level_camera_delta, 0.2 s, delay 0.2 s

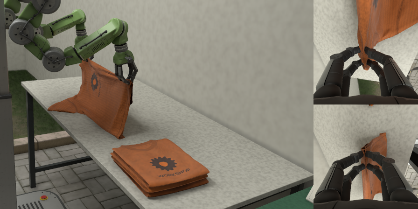R -98 500 1697, 22 97 13, -83 25 -49, 0, tips 19 -11 146, 18 6 147, -18 8 147, -18 -8 147. L -383 539 2208, 16 98 10, -85 19 -49, 1, tips 18 0 146, 18 -17 146, -18 -10 148, -18 6 148. Base. Camera 775, 3 34 94, 100 -8 0

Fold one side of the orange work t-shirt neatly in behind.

R497489497501499498499t500525486i500463474m500463475r500538474 L494492497500500499499t500475484i500537479m500539473r500462473 B500500500
